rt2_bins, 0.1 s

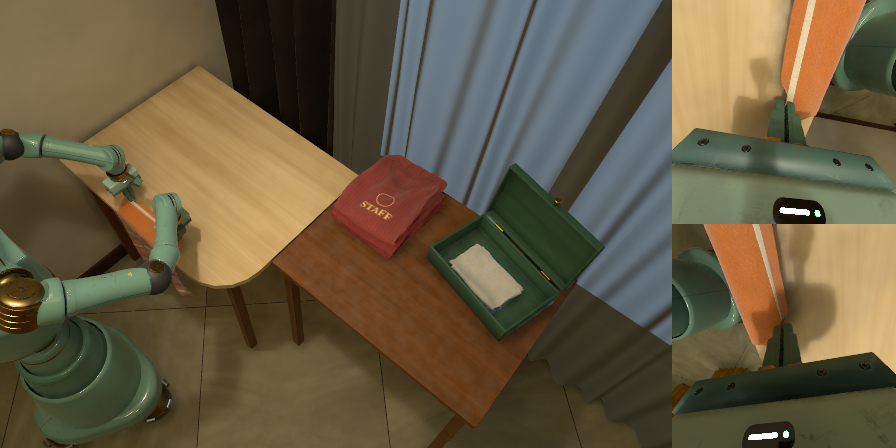R 510 -96 44, -1 11 -99, 100 0 -1, 2. L 508 156 44, -1 -4 -100, -100 0 1, 2. Base. Camera 136 -1100 1615, 41 34 -84, 66 -75 2

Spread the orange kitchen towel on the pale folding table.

0 132 128 128 127 129 128 246 132 128 128 128 128 128 255 128 128 128
